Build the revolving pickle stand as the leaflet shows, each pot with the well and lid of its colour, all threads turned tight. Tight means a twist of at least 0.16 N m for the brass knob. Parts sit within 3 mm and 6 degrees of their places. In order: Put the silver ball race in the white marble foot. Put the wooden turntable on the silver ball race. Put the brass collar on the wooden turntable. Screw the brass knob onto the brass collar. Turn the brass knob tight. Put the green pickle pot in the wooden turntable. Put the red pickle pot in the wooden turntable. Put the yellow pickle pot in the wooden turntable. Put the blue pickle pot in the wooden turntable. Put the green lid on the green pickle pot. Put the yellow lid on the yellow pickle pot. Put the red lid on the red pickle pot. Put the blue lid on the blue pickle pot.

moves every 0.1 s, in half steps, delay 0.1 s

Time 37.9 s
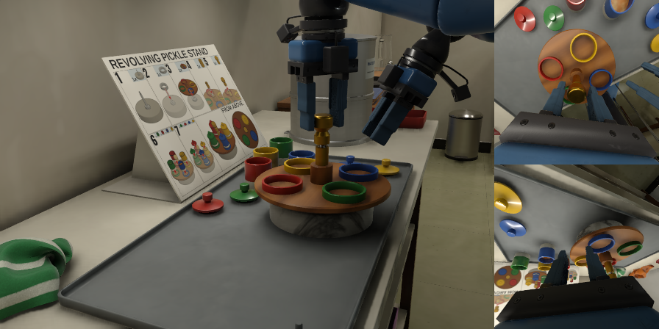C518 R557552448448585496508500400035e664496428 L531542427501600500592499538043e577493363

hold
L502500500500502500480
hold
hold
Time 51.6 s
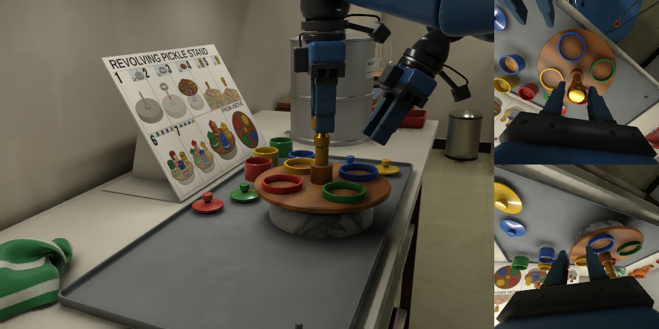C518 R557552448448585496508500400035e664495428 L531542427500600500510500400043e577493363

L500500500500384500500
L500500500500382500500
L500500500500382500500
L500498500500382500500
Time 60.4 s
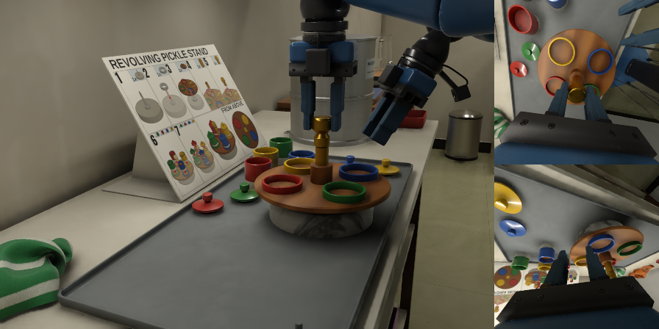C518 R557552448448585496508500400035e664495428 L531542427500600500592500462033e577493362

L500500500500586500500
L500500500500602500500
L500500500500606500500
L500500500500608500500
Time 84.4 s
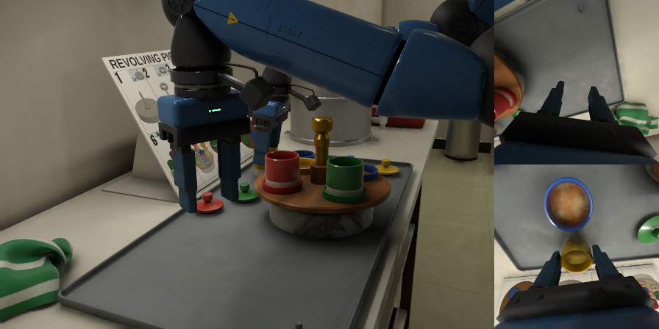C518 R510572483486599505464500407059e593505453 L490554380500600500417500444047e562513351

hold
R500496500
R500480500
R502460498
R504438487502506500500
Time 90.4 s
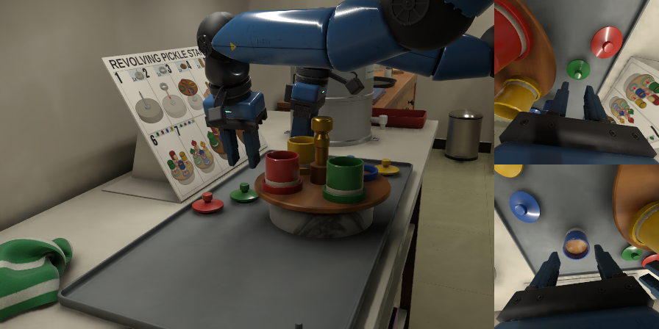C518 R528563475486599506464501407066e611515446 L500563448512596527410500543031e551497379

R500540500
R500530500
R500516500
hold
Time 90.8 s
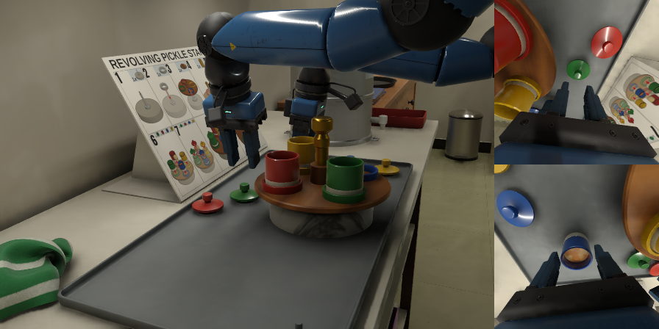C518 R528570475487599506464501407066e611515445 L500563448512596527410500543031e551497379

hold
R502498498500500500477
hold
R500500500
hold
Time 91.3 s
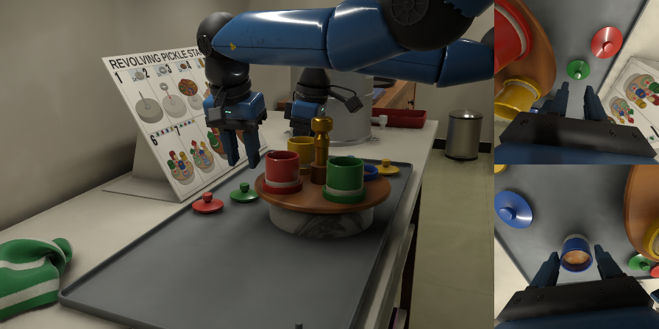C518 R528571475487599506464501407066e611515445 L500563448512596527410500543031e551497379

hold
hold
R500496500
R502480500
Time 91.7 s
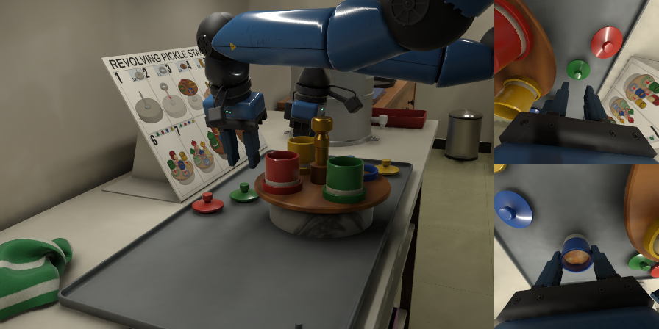C518 R528572475487599506464501407054e611515445 L500563448512596527410500543031e551497379

R505460495500498502500
R521442482500492500500
R539432465500488500500
R547434443500484500500
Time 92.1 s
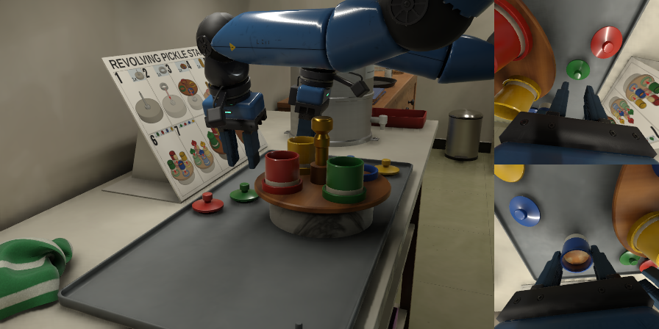C518 R531562472486599505468501405054e613516444 L499563448512596527410500543031e551497379

R548446423500482498500
R542458412498480498500
R534468405498480500500
R529476400500480500500
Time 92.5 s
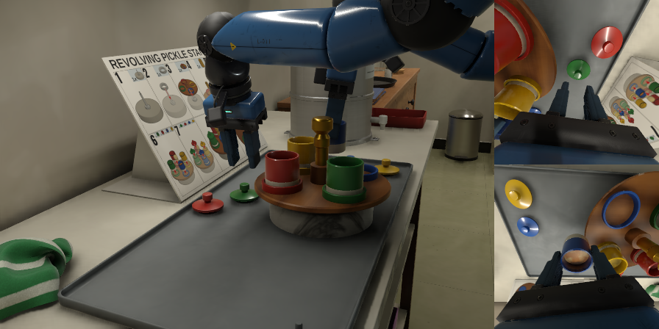C518 R541551456485599503481500402054e622519439 L500563448512596527410500543031e551497379

R525482400500482498500
R522496415498486498500
R519508432498492500500
R510510462
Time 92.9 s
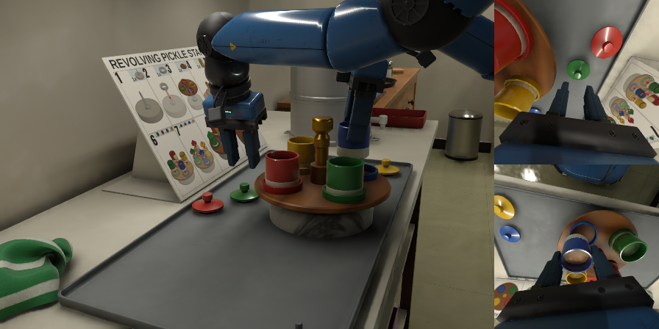C518 R546549436485599501493500400054e628520435 L500563448512596527410500543031e551497379

R504508487
L500500500
R500502500
hold
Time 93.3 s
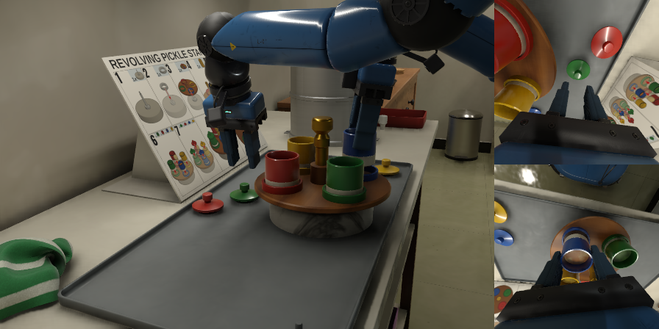C518 R547550433485599501493500400054e630520435 L500563448512596527410500543031e551497379

hold
R502510498
R502522498
R500524500
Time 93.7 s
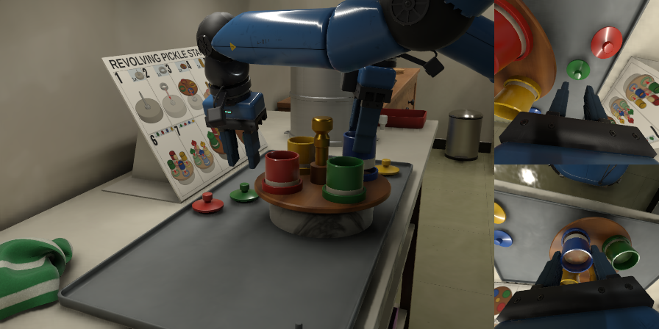C518 R547552433485599501493500400054e631520435 L500563448512596527410500543031e551497379

R500520502
R502512500
hold
hold
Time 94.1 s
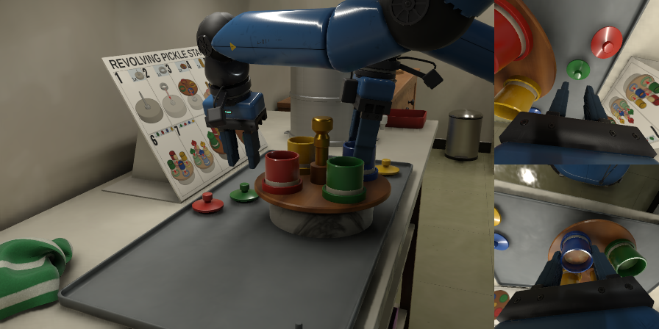C518 R547556433485599501493500400054e632521435 L500563448512596527410500543031e551497379

hold
R500500500500500500512
hold
hold
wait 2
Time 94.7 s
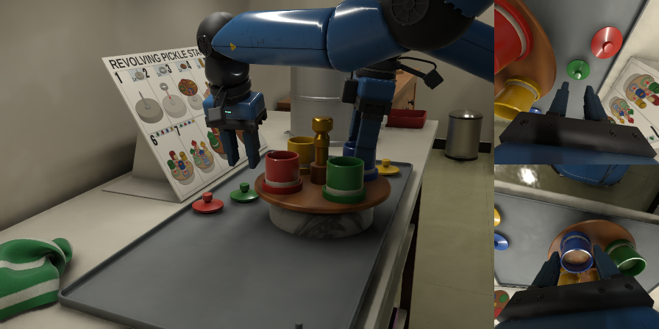C518 R547556433485599501493500400066e632521435 L500563448512596527410500543031e551497379

hold
R500488500 L500508498
R500468500 L500524498
R512446508 L500538500
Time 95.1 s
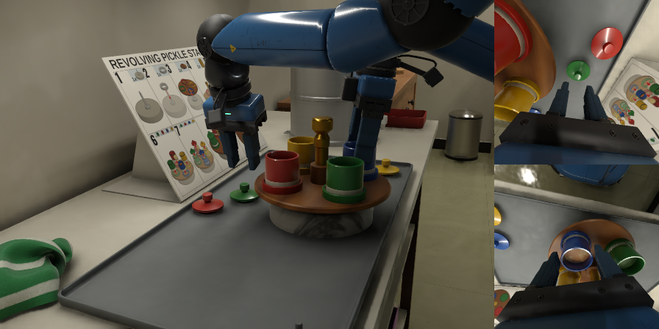C518 R547554433485599501493500400066e632521435 L500564448512596527410500543031e551497379

R532430523501504504500 L500542500
R551446550501506506500 L500538500
R565488582501508508500 L502528500
R566526600500510510500 L502516500
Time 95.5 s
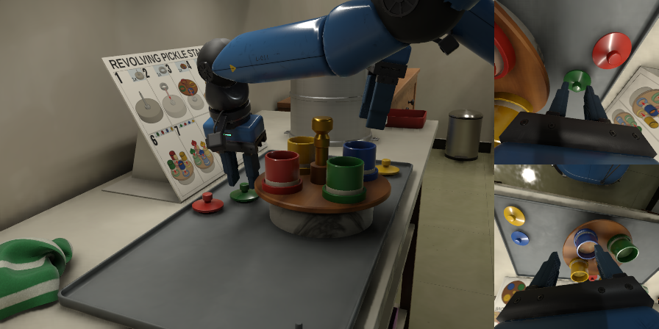C518 R554543441481598502490500400066e635521435 L499573448513596527410500543031e549495380

R557546606502512510500
R547556608504512510500 L500500500
R541562607504510510500
R535560596503508508500
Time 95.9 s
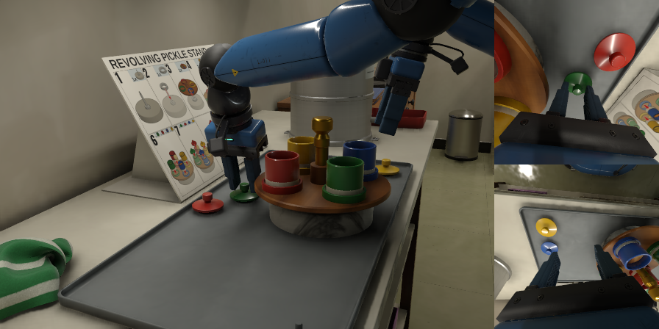C518 R566553464474597504482500402066e650521432 L500574448512596527410500543031e548495381

R529550574503506506500
R521532549
R513516526
R504508510
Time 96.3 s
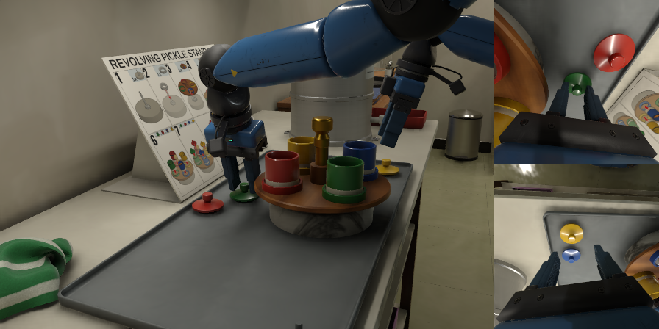C518 R572562478471596506479500402066e652520427 L500574448512596527410500543031e548495381

hold
R500500500
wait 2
L500500500500500500477
hold
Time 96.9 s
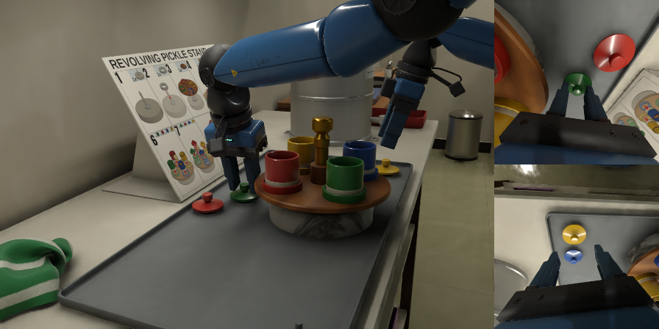C518 R572562479471596506479500402066e651520427 L500574448512596527410500543031e549495381

hold
L500498500
hold
hold
L500488500
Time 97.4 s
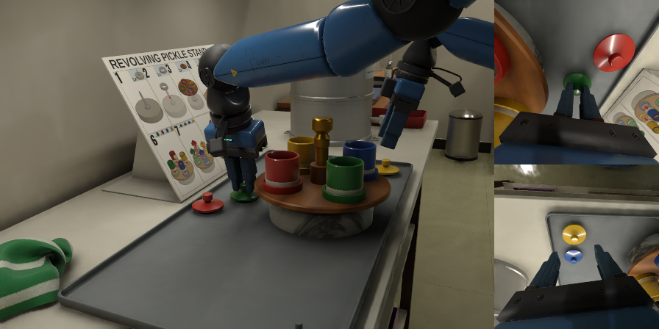C518 R572562479471596506479500402066e651520427 L500574448512596527410500543017e548495381

L500466500500498500500
L499440496500492500500
L500416488500484500500
L500404474500476500500
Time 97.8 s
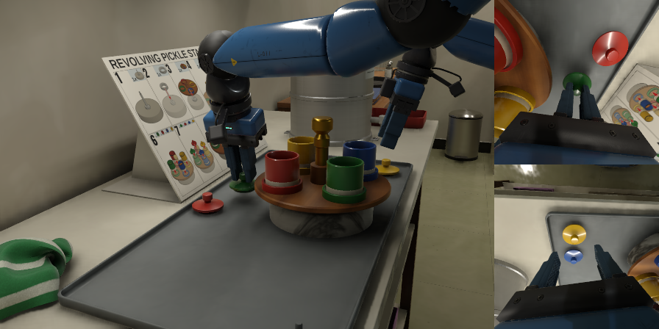C518 R572562479471596506479500402066e651520427 L499567448511596527408500540017e551498379

L499404460500472500500
L505412444500470498500
L514424431500468498500
L529444422500466498500
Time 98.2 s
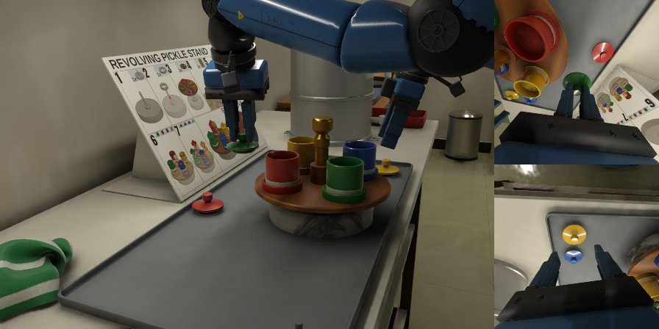C518 R572562479471596506479500402066e651520427 L500547440505596529402499521017e556505371

L547464417498466498500
L566482422498466498500
L580498434500466500500
L590510446500468500500
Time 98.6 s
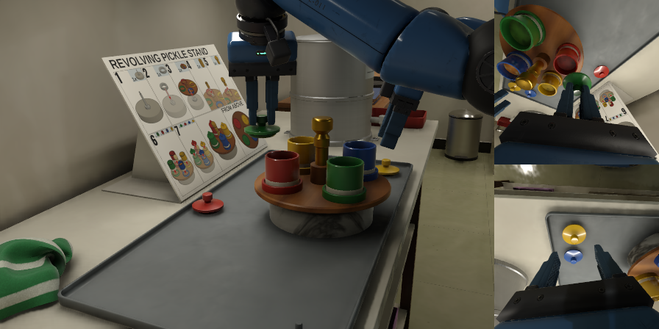C518 R572562479471596506479500402066e651520427 L507538424499596529400499498017e567514360

L596518457500472498500
L590522468500476498500
L577520479500482498500
L557514488
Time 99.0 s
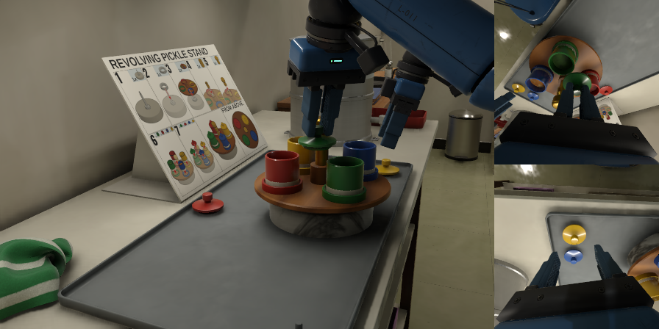C518 R572562479471596506479500402066e651520427 L527540413492596528403499476017e586520347

L530508495500498500500
L510504500
hold
hold
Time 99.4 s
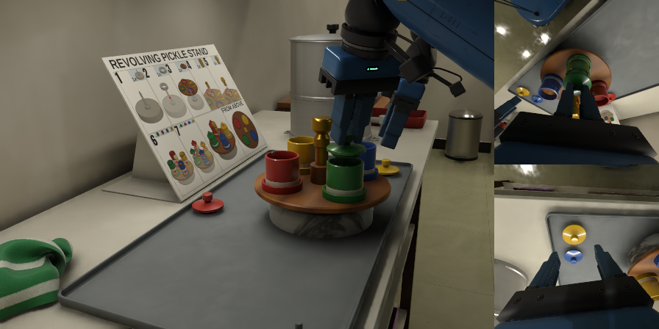C518 R572562479471596506479500402066e651520427 L537543411490596528405499470017e591521342

L500498500
hold
L500504500
L500514500
L502520498
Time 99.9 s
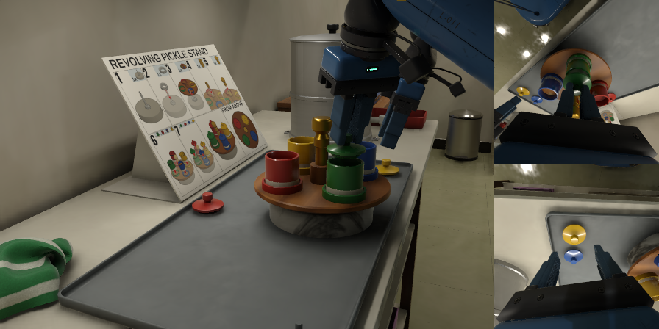C518 R572562479471596506479500402066e651520427 L537543411491596528405500470017e591521342

L502518498
L500512500
hold
hold
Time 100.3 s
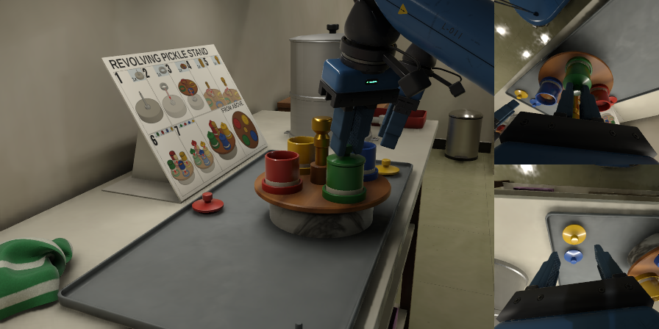C518 R572562479471596506479500402066e651520427 L537547411491596528405500470017e593521340

hold
R500500500500500500465 L500502500500500498514
hold
hold
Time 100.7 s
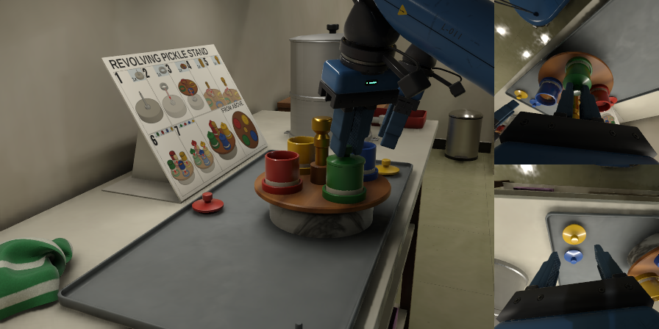C518 R572562479471596506479500402066e651520427 L537547411491596528405500470017e593521340

hold
hold
hold
R500504500 L498492500
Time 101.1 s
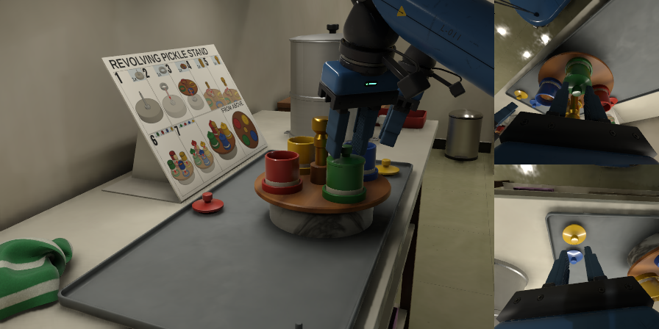C518 R572562479471596506479500402031e652520427 L537547411491596528405500470031e593521340

R502518502 L494472499
R502534502 L478458502500498500500
R502544502 L443460510500496500500
R500544500 L414474519500494500500
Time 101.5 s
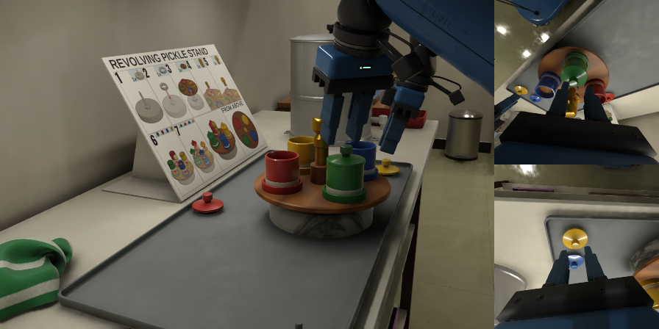C518 R572568479471596506479500402031e652520427 L533541411491596528405500469031e590521343

R498534500 L400494529500492500500
R498520500 L399512540498492500500
R500508500 L405522547500492502500
L409528550500492502500
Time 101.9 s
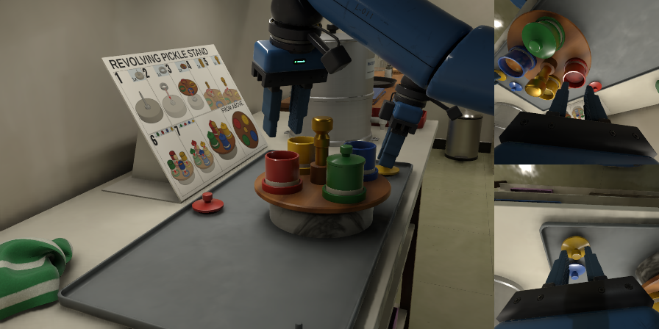C518 R572574479471596506479500402031e652520426 L512541419490596527407500464031e575517354

L414534553500492502500
L416540555500492502500
R500500500 L420550554500492502500
L429558547500494502500
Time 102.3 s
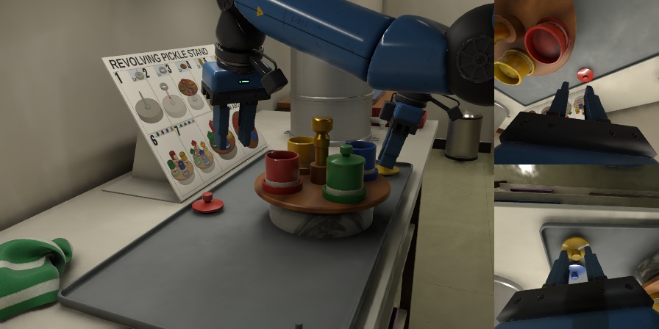C518 R572574479471596507479500402031e652520426 L493549430488596526409500458031e562510365

L449560533502496502500
L471554519502496502500
L489534508
L498516502
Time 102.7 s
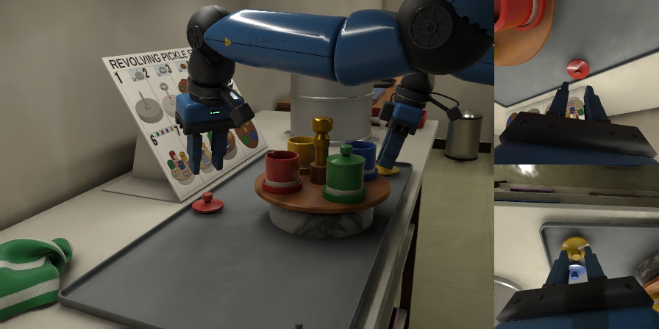C518 R572574479471596506479500402031e652520426 L483562437487596526411500455031e553503371

hold
hold
hold
R500500500500500500477
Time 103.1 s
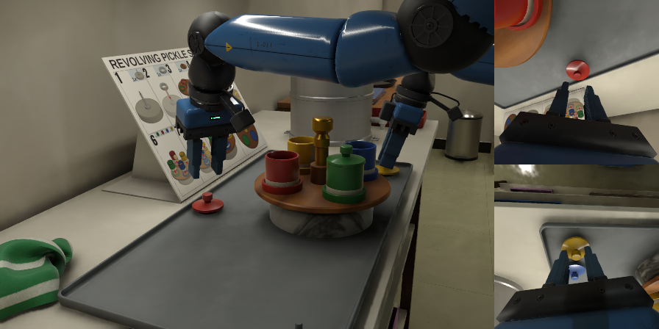C518 R572574479471596506479500402031e652520426 L483563437487596526411500455031e553503372

hold
hold
hold
hold
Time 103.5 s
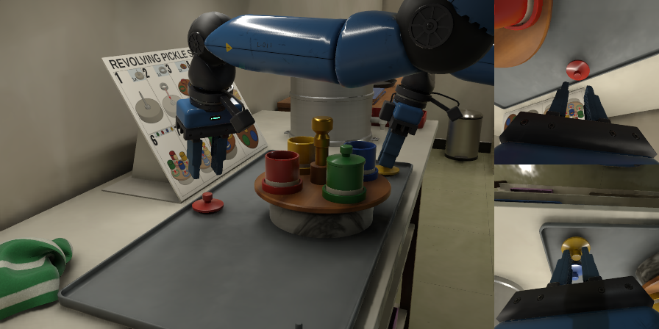C518 R572574479471596507479500402017e652520426 L483563437487596526411500455031e553503372

hold
R500494500
R498478498
R488462492
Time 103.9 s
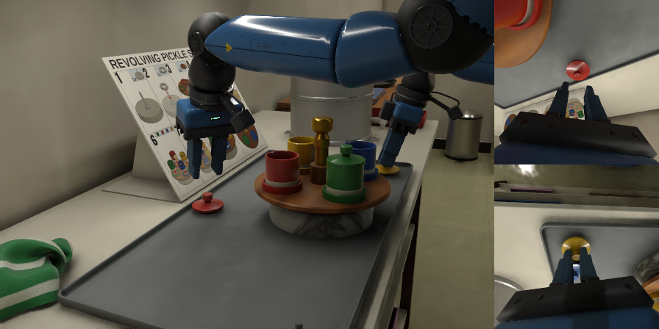C518 R572573479471596506479500402016e652520426 L483563437487596526411500455031e553503371

R472448478
R456442467
R444440459
R437442454
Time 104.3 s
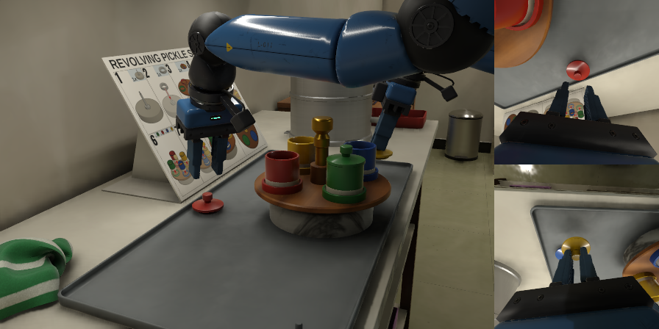C518 R565562473471596507479501402016e651520429 L483563437487596526411500455031e553503371

R433444453
R433446451
R432448449
R430452449
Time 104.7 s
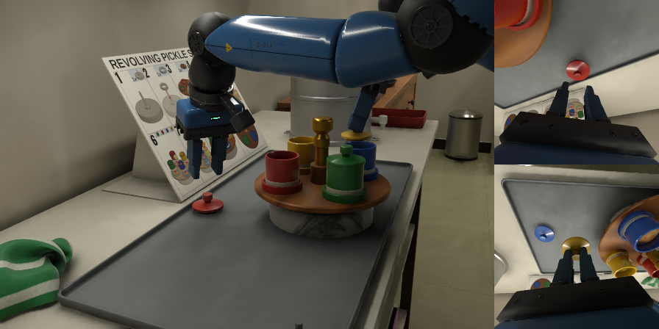C518 R550550463471596507479501402016e641521435 L483563437487596526411500455031e553503372

R430454449
R430458447
R428466445
R430480449
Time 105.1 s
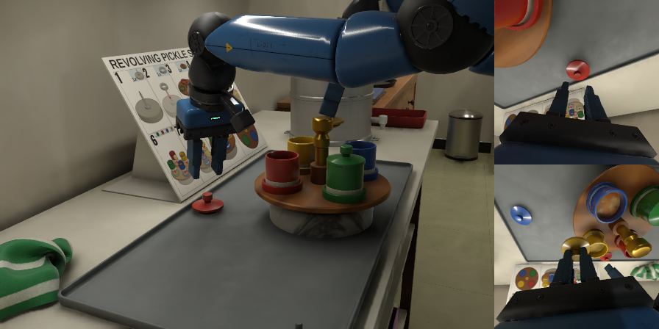C518 R535540451471596507479501402016e625520438 L483563437487596526411500455031e553503372

R447502460
R467518473
R486518488
R498510498
